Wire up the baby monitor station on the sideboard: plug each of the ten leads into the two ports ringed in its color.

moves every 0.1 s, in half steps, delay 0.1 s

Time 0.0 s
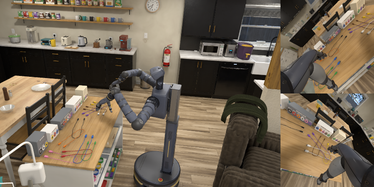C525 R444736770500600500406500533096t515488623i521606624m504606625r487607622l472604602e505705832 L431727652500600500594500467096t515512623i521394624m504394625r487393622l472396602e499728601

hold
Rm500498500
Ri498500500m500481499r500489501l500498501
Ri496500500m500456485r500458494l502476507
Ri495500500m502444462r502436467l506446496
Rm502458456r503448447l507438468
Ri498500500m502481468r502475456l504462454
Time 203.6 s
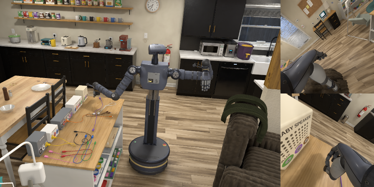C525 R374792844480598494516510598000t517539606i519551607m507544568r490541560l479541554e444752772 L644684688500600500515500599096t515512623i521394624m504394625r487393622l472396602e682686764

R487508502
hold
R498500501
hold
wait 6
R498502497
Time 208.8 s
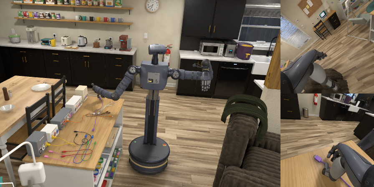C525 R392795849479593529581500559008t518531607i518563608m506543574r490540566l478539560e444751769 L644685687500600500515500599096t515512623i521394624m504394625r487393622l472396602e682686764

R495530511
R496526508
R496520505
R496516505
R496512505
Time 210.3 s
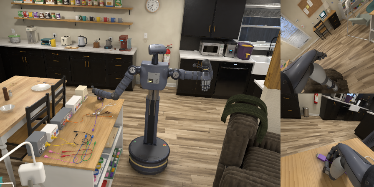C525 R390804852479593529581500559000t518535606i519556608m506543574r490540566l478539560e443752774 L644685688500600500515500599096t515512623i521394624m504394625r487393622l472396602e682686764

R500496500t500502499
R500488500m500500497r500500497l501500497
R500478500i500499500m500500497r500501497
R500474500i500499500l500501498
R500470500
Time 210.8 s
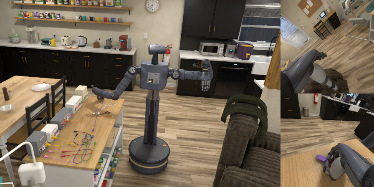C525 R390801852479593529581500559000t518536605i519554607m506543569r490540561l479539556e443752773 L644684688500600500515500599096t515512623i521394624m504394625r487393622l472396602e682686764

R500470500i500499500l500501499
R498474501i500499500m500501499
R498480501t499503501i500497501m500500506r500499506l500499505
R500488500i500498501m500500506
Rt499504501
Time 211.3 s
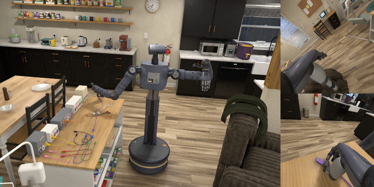C525 R390794852479593529581500559000t518538606i519552607m506543571r490540563l478539557e442750771 L644684688500600500515500599096t515512623i521394624m504394625r487393622l472396602e682686764

Rt500504501
R500500500t501500500
Rt501502498i501496498m500500498r500501498l501500498
Rm500500497r500500497l501500497
Rr500500498l501500498
Rt500500499i500500499
Rt500496500i499506500m500500501r500500501l500500501
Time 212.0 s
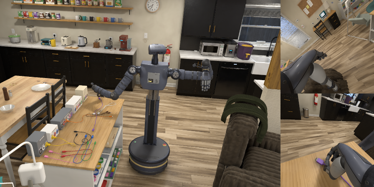C525 R390794852479593529581500559000t518540606i520551608m507543571r490540564l479539558e442750771 L644684688500600500515500599096t515512623i521394624m504394625r487393622l472396602e682686764

Rt500492500i498511500m500500502r500500502l500500502
Rt500492501i498511500
Ri499507500m500500502
hold
hold
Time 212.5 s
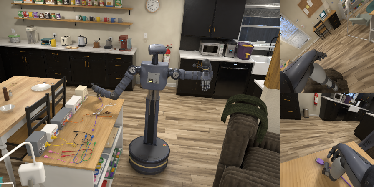C525 R390794852479593529581500559007t518531607i518563608m507543574r490540566l479539559e442750771 L644684688500600500515500599096t515512623i521394624m504394625r487393622l472396602e682686764

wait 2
R502506496500494500500
R503512491500488500500
R502522492500486500500
R499530496500488500500
R497530499500492500500
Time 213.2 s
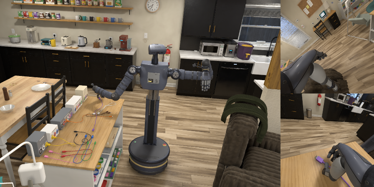C525 R391796851477593528577500564007t518531607i518563608m507543574r490540566l479539559e445752770 L644684688500600500515500599096t515512623i521394624m504394625r487393622l472396602e682686764

R495526503
R494520506
R496516505
R498512504
R499508503
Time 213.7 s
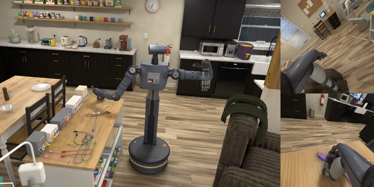C525 R389803852476593527574500567007t518531607i518563608m507543574r490540566l479539559e446753772 L644684688500600500515500599096t515512623i521394624m504394625r487393622l472396602e682686764

R498504501
hold
hold
Rt500504500i500496500
Rt500505500
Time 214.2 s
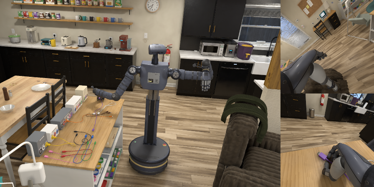C525 R389804852476593527574500567007t517531606i518563608m507543574r490540566l479539559e446754773 L644685687500600500515500599096t515512623i521394624m504394625r487393622l472396602e682686764

Ri501495500
Ri501495500
hold
Ri500495500
Rt500502500i500495500
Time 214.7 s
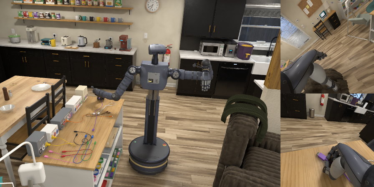C525 R389804852476593527574500567000t518536606i519556608m507543574r490540566l479539559e446754773 L644685687500600500515500599096t515512623i521394624m504394625r487393622l472396602e682686764

Ri500498500
Rt500500499
Rt500502498i501497498m500500497r500501498l500501498
R500502500t500502499r500500497l501500497
R500496500m500500497
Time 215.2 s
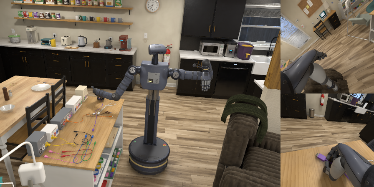C525 R389804852476593527574500567000t518536605i519554607m507543573r490541565l479539558e446754773 L644685688500600500515500599096t515512623i521394624m504394625r487393622l472396602e682686764

R500488500m500500497r500500497l500500498
R500480500m500500497l500501498
R500474500r500501498
R500472500i500498499
R500470500
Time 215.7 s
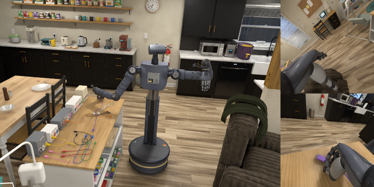C525 R389799852476593527574500567000t517536606i519553607m507543569r490541561l479540555e445753772 L644684688500600500515500599096t515512623i521394624m504394625r487393622l472396602e682686764

R500474500
R500478500
R500488500
R498494501
hold
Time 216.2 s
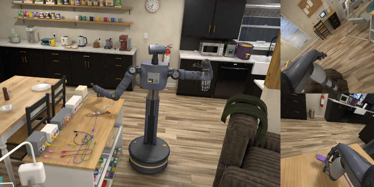C525 R389794852476593527574500567000t517536606i519553607m507543568r490541561l479540555e445752770 L644684688500600500515500599096t515512623i521394624m504394625r487393622l472396602e682686764

hold
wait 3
R500496500500498500500
R496490498500496500500
R491484494498490501500
R487480492497482502500
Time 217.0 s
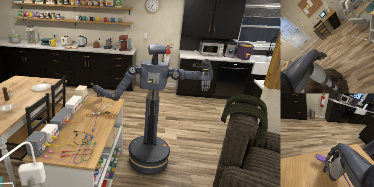C525 R389793852476593526573500568000t517536606i519553607m507543568r490541561l479540555e444752770 L644684688500600500515500599096t515512623i521394624m504394625r487393622l472396602e682686764

R483482489495472503500
R478488485493462504500
R473496484493454504500
R470498484493452504500
R469502482492452503500
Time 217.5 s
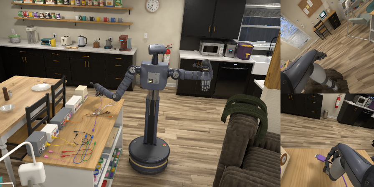C525 R383789848467594514551506586000t517536606i519553607m507543568r490541561l479540555e448753768 L644685688500600500515500599096t515512623i521394624m504394625r487393622l472396602e682686764

R468506485492456503500
R468512488492464503500
R466516492494472502500
R466518496497484502500
R468518499498492501500
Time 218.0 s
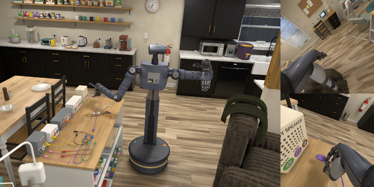C525 R375792844464593495517512598000t517536606i519553607m507543568r490541561l479540555e450755770 L644684688500600500515500599096t515512623i521394624m504394625r487393622l472396602e682686764

R477512501
R487506502
R494502502
hold
hold
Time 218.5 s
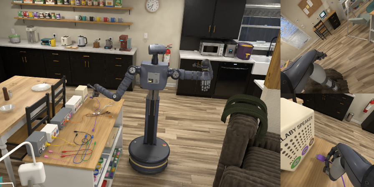C525 R369795843464593493514513598000t517536606i519553607m507543568r490541561l479540555e447755773 L644684688500600500515500599096t515512623i521394624m504394625r487393622l472396602e682686764

hold
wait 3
R489502502502500499500
R479502504
R471502507502498499500
R468504507
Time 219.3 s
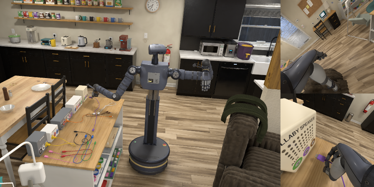C525 R367795844464593493514512598000t517536606i519553607m507543568r490541561l479540555e446754774 L644685687500600500515500599096t515512623i521394624m504394625r487393622l472396602e682686764

R470502505
R479500504
R489498502
hold
hold
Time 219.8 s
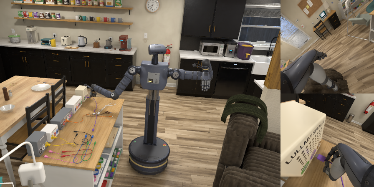C525 R361795845465593493513512598000t517536606i519553607m507543568r490541561l479540555e442752778 L644684688500600500515500599096t515512623i521394624m504394625r487393622l472396602e682686764

hold
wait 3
R496500501502500499500
R491500501503498498500
R491498504
R492498503
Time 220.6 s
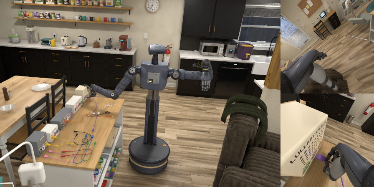C525 R360795845465594495513510599000t517536606i519553607m507543568r490541561l479540555e441752778 L644685688500600500515500599096t515512623i521394624m504394625r487393622l472396602e682686764

R492500503
R493500500
R493500500
R491500501
hold
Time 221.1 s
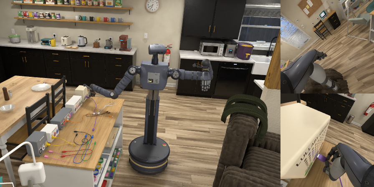C525 R358795846465594495512510599000t517537606i519553607m507543568r490541561l479540555e440751779 L644685688500600500515500599096t515512623i521394624m504394625r487393622l472396602e682686764

hold
R496498501
Rt501503499i501497499m500501499r500501499l500500499
Rm500501498r500501498
Ri501496498m500500497l500501498
R497498499t501504498m500500497r500501497
